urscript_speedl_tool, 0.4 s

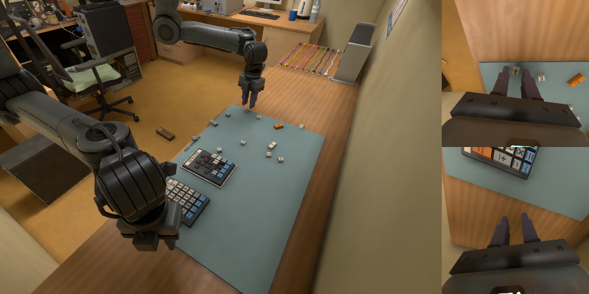R -112 437 159, 0 100 0, 100 0 -3, 28. L 128 488 752, 0 100 0, 74 0 -68, 28. Base. Camera 537, 1 71 70, 100 -2 0

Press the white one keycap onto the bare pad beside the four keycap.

speedl(in_tool([0.000, 0.000, 0.000, 0.00, 0.00, 0.00]), a=5) # right
rq_move(179) # right
speedl(in_tool([-0.002, 0.004, 0.050, 0.00, 0.00, 0.02]), a=5) # left
rq_move(179) # left
set_base([0.000, 0.000, 0.000])
